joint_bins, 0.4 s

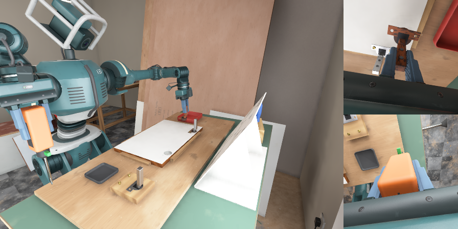R joints 110 76 -76 132 110 -107 59, 312 -290 254, 13 0 -99, -1 -100 0, 42. L joints 68 87 -63 118 88 -88 30, 378 401 129, 13 0 -99, 1 100 0, 17. Torso joints 357. Base. Camera 805 -474 430, -48 82 -32, 86 51 -1

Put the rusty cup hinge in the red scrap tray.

128 128 128 128 128 128 128 75 126 163 119 96 141 147 66 0 128 128 128 128
